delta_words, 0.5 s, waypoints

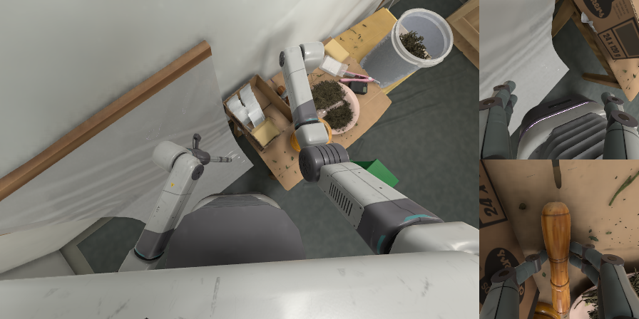R 258 732 386, 1 99 -12, 82 6 57, 31, tips 0 -25 145, 12 23 147, -12 23 147. L -95 670 82, 36 93 10, 93 -35 -16, 126, tips 0 75 145, 12 -74 147, -12 -74 147. Camera 1055, 3 99 11, 100 -3 0

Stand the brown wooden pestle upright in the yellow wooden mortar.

R up 3 close 22t500519494i500484495m500485495 L right 0
